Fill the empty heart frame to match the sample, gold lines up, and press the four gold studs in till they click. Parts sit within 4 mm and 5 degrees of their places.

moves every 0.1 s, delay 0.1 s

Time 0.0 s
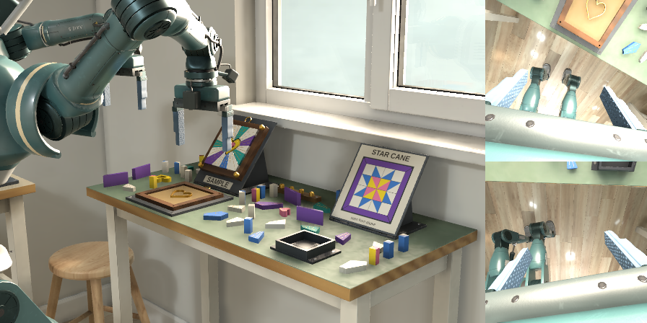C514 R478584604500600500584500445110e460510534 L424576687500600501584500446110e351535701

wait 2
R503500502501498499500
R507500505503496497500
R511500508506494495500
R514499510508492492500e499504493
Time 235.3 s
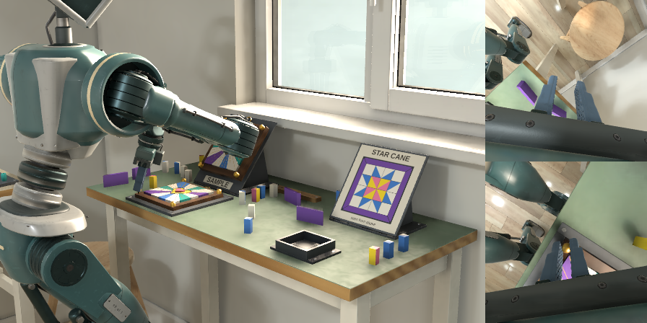C514 R426638709470596502505500600012e496591657 L377610774500600500518500598027e304557754

R500503500
R500502500
hold
hold
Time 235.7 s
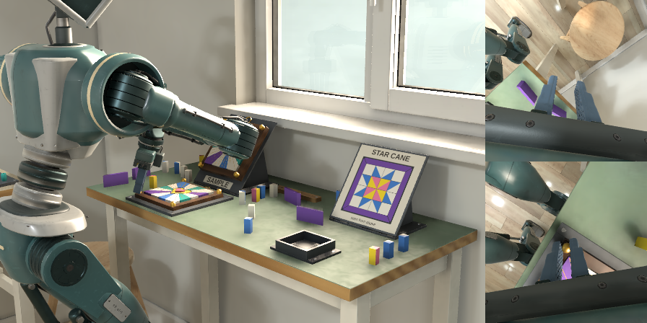C514 R426639709470596502506500600012e496592657 L377610774500600500518500598027e304557754

R500503500
R500506500
R500508499
R500510499
R500510500
hold
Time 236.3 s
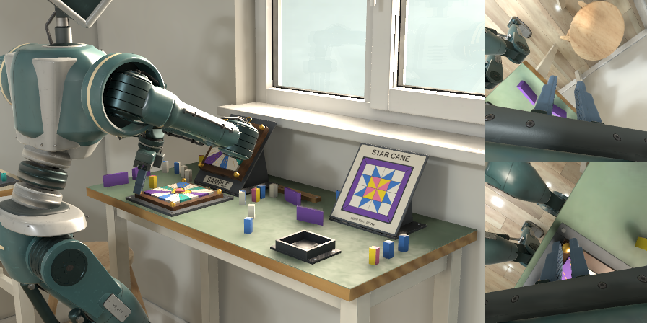C514 R426640709470595502505499600013e496592657 L377610774500600500518500598027e304557754

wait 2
R500507500
R500504500
R500502500
R500499500
R500498500
R500497500
hold
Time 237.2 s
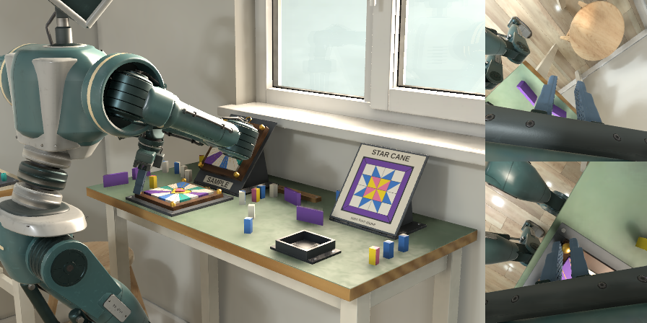C514 R426640709470595502506500600012e496592657 L377610774500600500518500598027e304558754

hold
hold
R500500500
R500501500500500500510
R500501500500500500507
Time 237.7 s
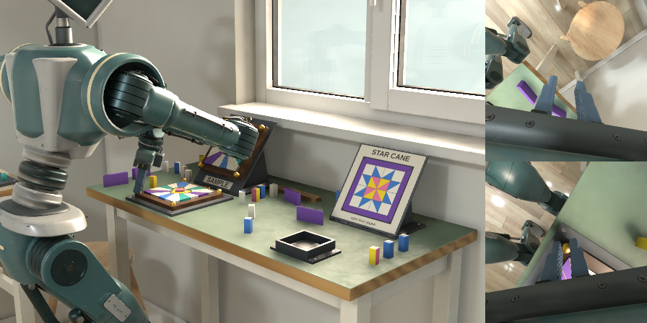C514 R426639709470595502505500600012e496592657 L377610774500600500518500598027e304557754

hold
hold
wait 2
R500494499
R502487498
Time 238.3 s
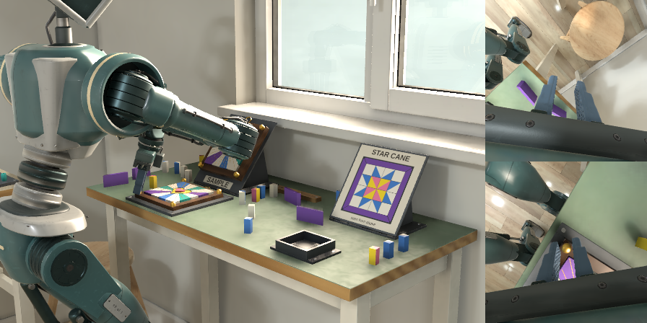C514 R426640709470595502505500600019e496592657 L377610774500600500518500598027e304557754

R510477492500498499500
R519470483500496497500
R532463471500494496500
R542460462499492495540
